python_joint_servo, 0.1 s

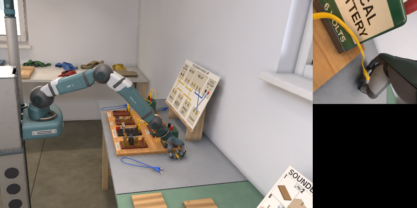R joints 26 58 79 0 -33, 698 -320 1, 2 -37 -93, 100 -1 3, 2, tips 18 33 106, 18 58 108, 7 43 71. Torso joints 649. Base. Camera 38 -1443 755, 39 86 -33, 92 -39 7
arm.servo_j([0.457, 1.017, 1.370, -0.008, -0.572])
arm.gripper.move(0.002)
arm.move_thumb(0.018, 0.033, 0.106)
arm.move_index(0.018, 0.058, 0.108)
arm.move_middle(0.007, 0.043, 0.071)
torso.move(0.649)
base.move(0.000, 0.000, 0.000)

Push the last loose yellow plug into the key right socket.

arm.servo_j([0.457, 1.014, 1.374, -0.009, -0.571])
arm.gripper.move(0.006)
arm.move_thumb(0.018, 0.031, 0.106)
arm.move_index(0.018, 0.060, 0.107)
arm.move_middle(0.006, 0.044, 0.071)
